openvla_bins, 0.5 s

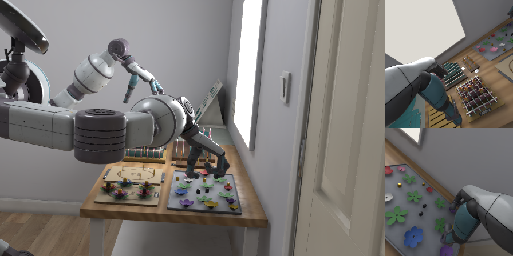R 46 169 1636, -7 98 19, 97 2 23, 28, tips 24 25 133, 25 92 135, 9 55 92. L -218 -119 2190, -7 98 18, -100 -7 1, 119, tips 21 14 152, 30 -130 154, 6 -130 154. Camera 538, 7 -98 -18

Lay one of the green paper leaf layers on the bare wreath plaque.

124 153 123 125 171 136 62 128 128 128 128 128 128 128 128 128 128 128 128 128 128 128 255 128 128 128 128 128 128 128 128 128
